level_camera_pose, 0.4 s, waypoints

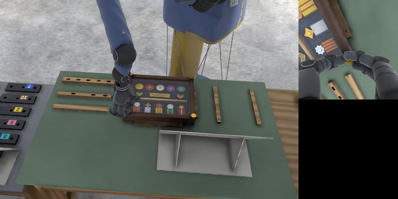R -107 1028 757, 0 100 0, -54 0 -84, 4, tips 0 -17 159, 15 -1 154, -15 21 162. Base. Camera 1094, 1 78 63, 100 -1 0
R473757439500600500446500416004t500500500i500500500m500500500 B500500500

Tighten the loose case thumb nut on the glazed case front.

R473757440500600500460500409011t500496500i500504500m500504500
